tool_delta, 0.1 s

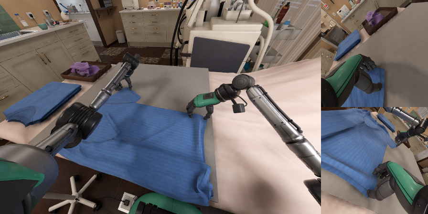R 157 413 316, -1 100 -1, -96 -1 29, 51, tips 15 14 124, 21 80 125, 4 79 126, -13 81 122, -27 82 109. L -250 408 562, -1 100 6, 95 3 -30, 51, tips 15 -14 124, 21 -80 125, 4 -80 125, -12 -81 122, -28 -83 109. Base. Head 15 35. Camera 1215, -4 73 68, 100 6 0

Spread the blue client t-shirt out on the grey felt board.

R500500508500500500499t500500500i500500500r500500500l500500500 L499500508500500500501t500500500i500500500m500499500r500499500l500500500 B500500500
